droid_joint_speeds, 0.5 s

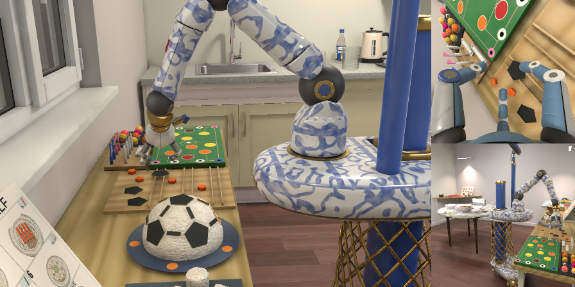R joints 7 41 -3 115 -77 37 -36, 495 -233 98, 10 -64 -76, -6 76 -65, 65, tips 0 -40 146, 35 21 147, -36 20 147. Torso joints 577. Base. Camera 352 1041 536, -2 -95 -31, -100 3 -2

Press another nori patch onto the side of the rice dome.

[0.00, 0.22, -0.06, -0.10, -0.16, -0.07, 0.09, 0.54, 0.000, 0.000, 0.000, 0.000, 0.000, 0.000, 0.000, 0.000, 0.000, 0.000, 0.000, 0.000, 0.000]
